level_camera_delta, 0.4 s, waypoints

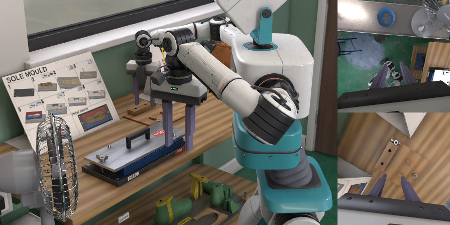R -105 809 2092, 0 100 0, 96 0 -27, 53. L 18 599 1265, -1 100 0, -89 -1 46, 45. Base. Camera 887, 0 38 93, 100 1 0

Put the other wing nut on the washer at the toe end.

R533514636501528500500 L500500500 B500500500
